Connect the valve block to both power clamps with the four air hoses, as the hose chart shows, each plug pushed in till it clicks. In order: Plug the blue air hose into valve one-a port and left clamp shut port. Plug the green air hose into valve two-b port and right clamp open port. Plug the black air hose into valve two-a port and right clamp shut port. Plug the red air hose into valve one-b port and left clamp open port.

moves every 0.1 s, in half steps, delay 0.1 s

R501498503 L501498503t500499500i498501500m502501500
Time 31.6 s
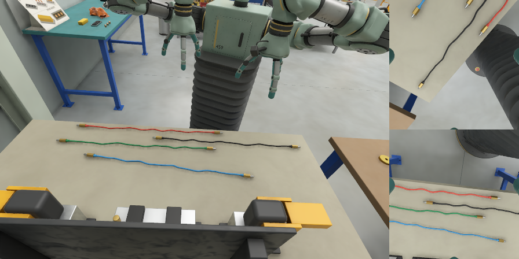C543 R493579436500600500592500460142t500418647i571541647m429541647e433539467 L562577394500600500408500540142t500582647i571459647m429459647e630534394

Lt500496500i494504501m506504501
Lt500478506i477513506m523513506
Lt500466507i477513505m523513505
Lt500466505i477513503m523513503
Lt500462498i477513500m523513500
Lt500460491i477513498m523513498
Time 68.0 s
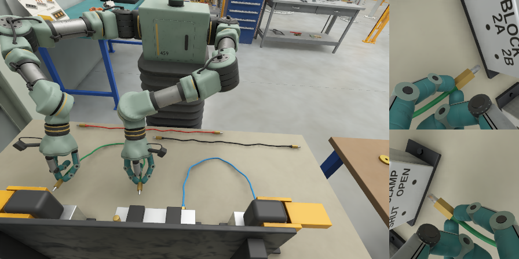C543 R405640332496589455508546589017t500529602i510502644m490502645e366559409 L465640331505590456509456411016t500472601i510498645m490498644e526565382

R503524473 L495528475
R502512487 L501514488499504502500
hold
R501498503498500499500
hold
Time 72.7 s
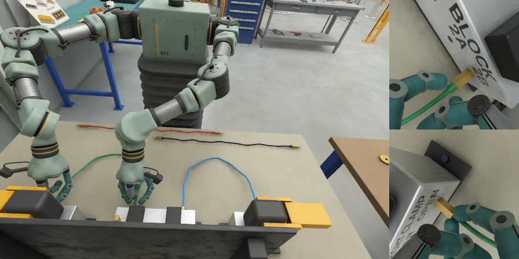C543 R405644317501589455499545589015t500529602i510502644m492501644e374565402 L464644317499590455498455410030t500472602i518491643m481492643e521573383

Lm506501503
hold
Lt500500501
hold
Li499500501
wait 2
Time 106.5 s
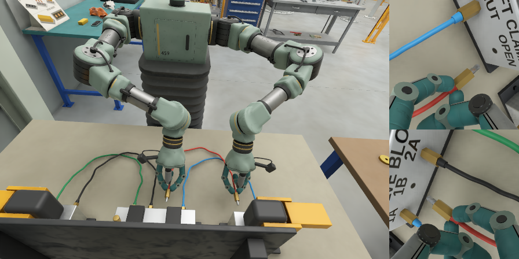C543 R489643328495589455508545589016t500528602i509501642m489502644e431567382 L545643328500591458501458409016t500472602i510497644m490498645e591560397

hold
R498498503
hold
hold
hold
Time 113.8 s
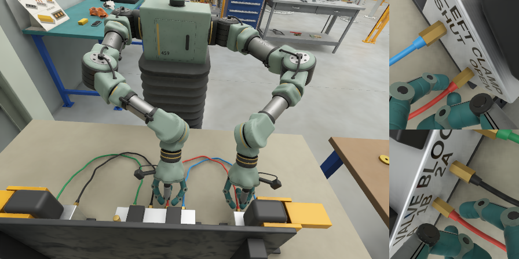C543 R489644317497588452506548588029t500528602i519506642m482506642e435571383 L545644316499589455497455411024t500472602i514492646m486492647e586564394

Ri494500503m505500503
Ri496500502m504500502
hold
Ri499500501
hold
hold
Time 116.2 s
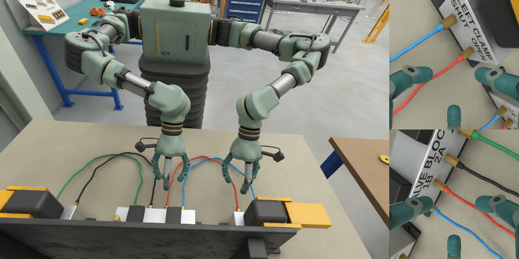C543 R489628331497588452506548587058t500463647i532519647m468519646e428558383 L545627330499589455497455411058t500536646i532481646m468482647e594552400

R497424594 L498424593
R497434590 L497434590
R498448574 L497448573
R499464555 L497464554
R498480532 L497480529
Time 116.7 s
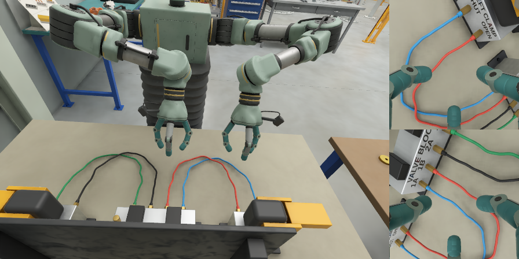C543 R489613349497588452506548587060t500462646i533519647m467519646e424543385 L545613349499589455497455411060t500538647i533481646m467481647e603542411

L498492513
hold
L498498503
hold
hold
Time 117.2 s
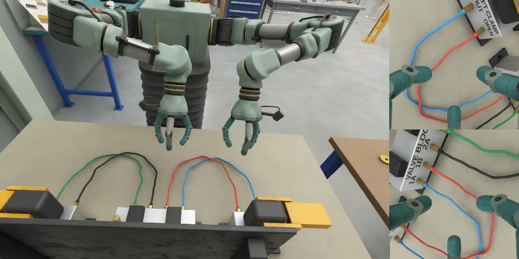C543 R489612352497588452506548588060t500462646i533519647m467519646e424541386 L545612351499589455497455411060t500538647i532481646m467481647e604541412

hold
hold
hold
hold
hold
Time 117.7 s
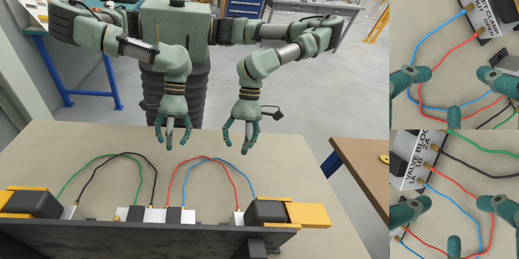C543 R489612352497588452506548588060t500462646i533519647m467519646e424541386 L545612351499589455497455411060t500538647i533481646m467481647e605541412

hold
hold
hold
hold
hold
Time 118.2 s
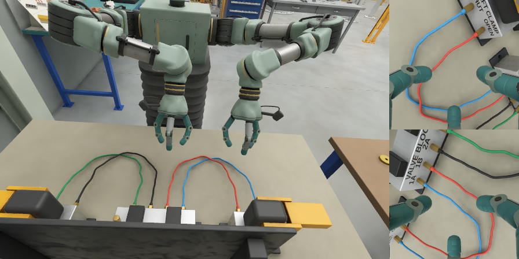C543 R489612352497588452506548588060t500462646i533519647m467519646e424541386 L545612351499589455497455411060t500538647i533481646m467481647e604541412

done
